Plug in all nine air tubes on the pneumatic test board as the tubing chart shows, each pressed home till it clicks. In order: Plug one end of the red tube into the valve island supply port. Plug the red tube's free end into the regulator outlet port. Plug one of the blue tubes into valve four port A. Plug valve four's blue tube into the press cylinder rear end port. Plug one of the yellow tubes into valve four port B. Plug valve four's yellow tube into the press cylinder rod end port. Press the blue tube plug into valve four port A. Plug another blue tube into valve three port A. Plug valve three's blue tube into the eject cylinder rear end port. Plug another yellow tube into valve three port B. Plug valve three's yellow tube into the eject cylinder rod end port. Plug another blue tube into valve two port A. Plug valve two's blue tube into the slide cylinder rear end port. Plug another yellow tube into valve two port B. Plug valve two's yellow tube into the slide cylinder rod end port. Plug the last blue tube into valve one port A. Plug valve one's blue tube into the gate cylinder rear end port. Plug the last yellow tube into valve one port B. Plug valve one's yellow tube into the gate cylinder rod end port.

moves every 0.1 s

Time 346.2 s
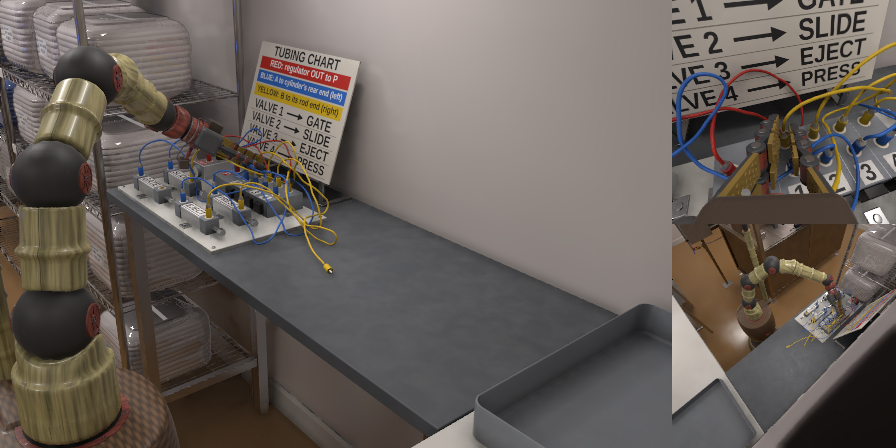C523 R449637671577555533540500408012e392560552

hold
hold
R499509497
R500510498
R501511498
R502512498
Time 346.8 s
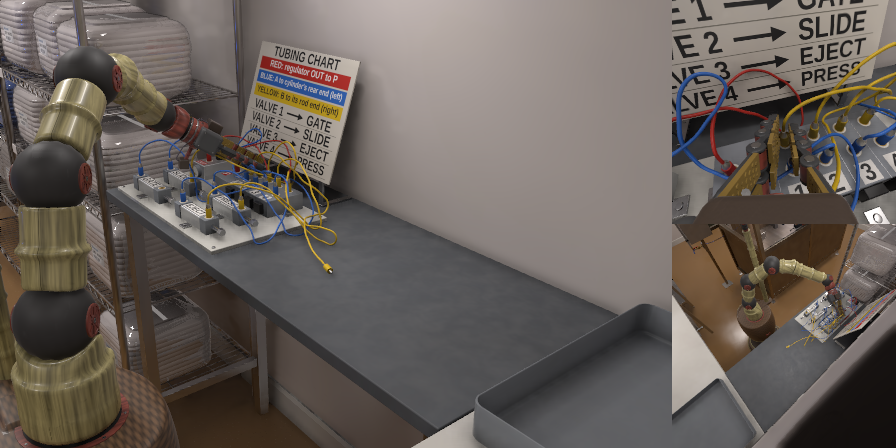C523 R449637671577555533540500408012e392560552

hold
R501510498
hold
hold
hold
R500503498
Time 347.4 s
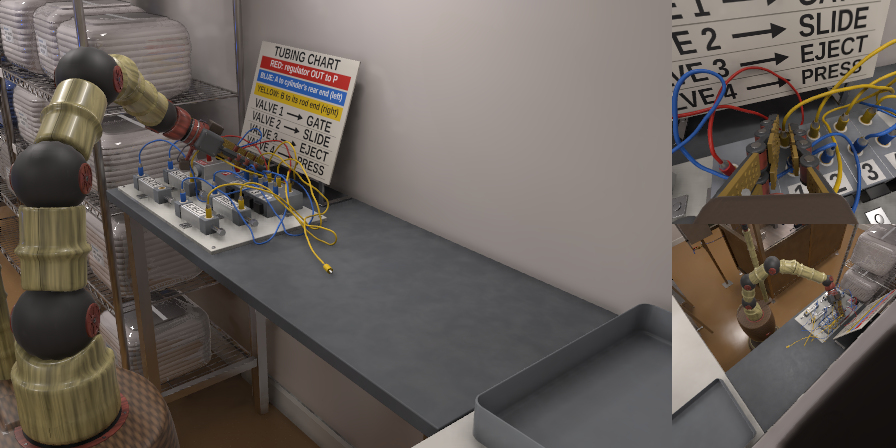C523 R449638671576555533540500408012e392560552

R500499498499500501512
R500498498
hold
hold
hold
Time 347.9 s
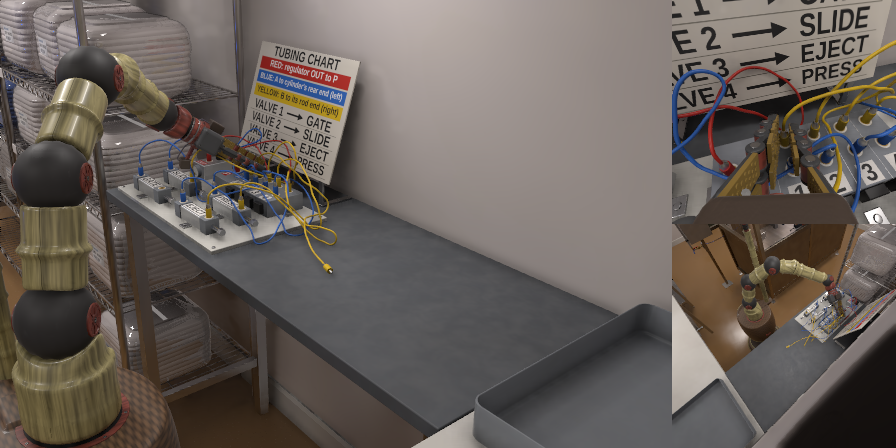C523 R450637671576556533540500408015e392559551

hold
hold
hold
R499498498
R495493497
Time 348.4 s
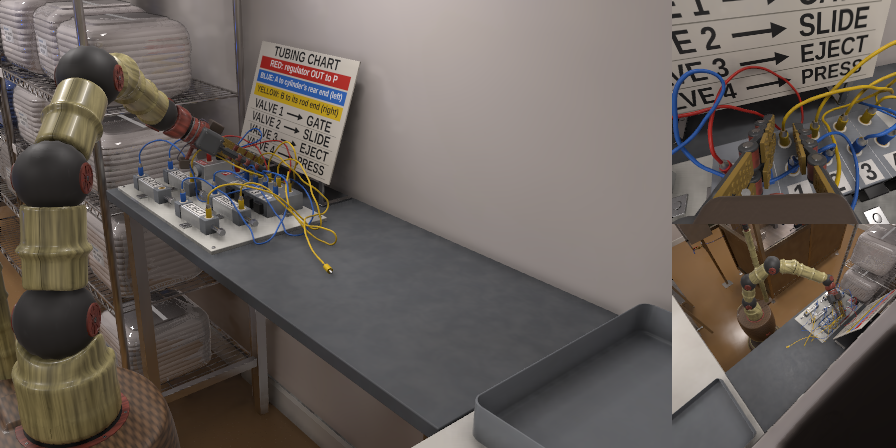C523 R449638671576556533540499408024e392559551

R491485494
R486471491500500501500
R484459488
R487448487500501502500
R491446486499501503500
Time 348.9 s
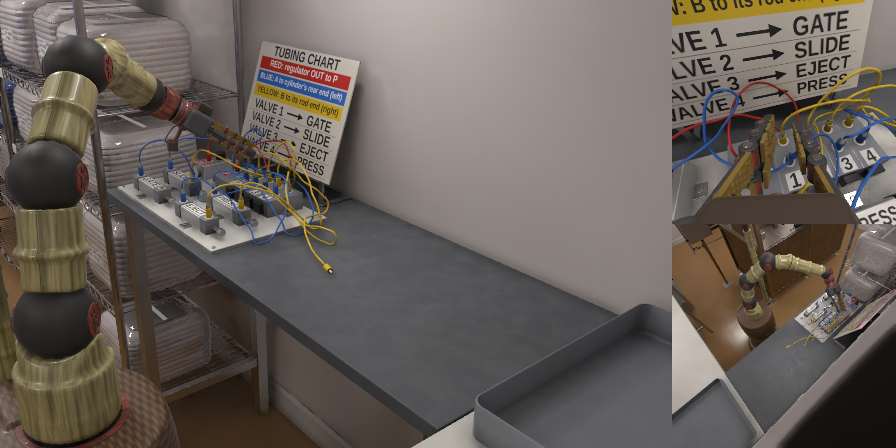C523 R443623667575557532540500408024e390553544

R494443486498500504500
R495445483497498505500
R500450475497494506500
R507459467496491508500
R515476461495487509500
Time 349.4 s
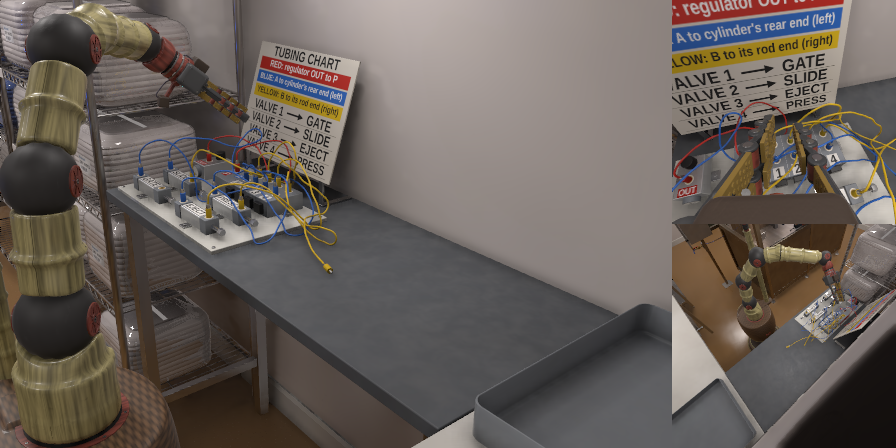C523 R442599657567566534546499411024e391543528

R519492461495484509500
R521507462494483509500
R522511463493483509500
R522513464493483508500
R522512464493483507500
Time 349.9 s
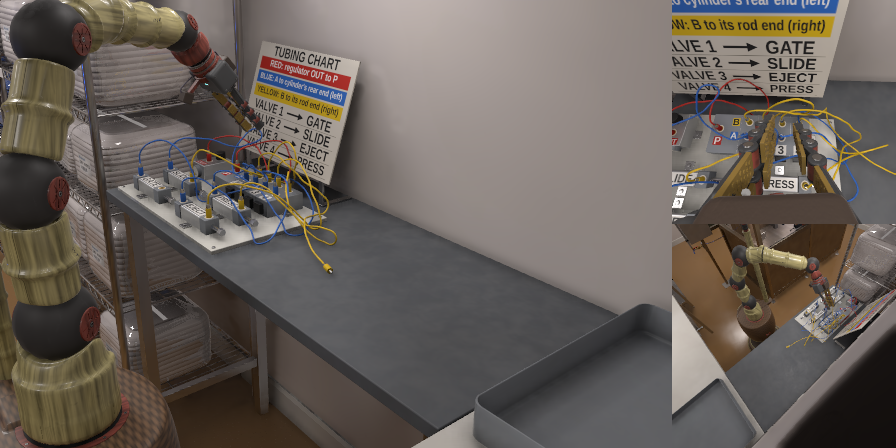C523 R453601639545578543570500428024e394537508

R522512463492483507500
R522512463492483506500
R521513464491483506500
R521512464491483505500
R521512464491483504500
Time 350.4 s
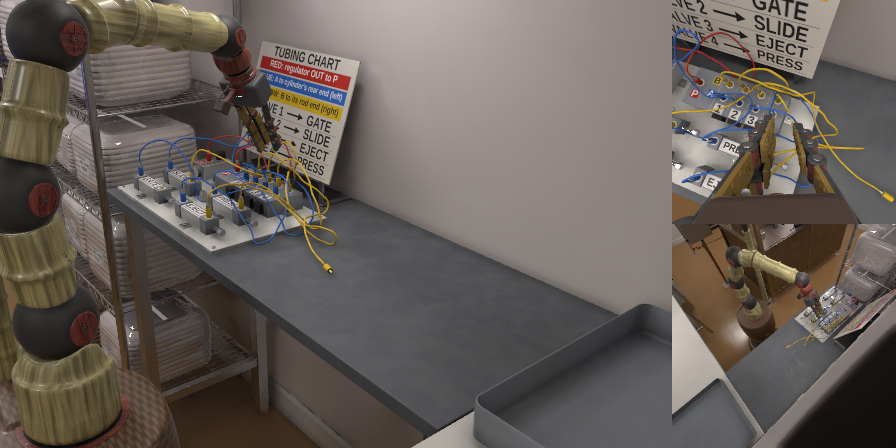C523 R464608621523588542588500452024e397535502

R521513464491483504500
R520513464490482503500
R521514464489482503500
R521514464489483502500
R521514464489483501500
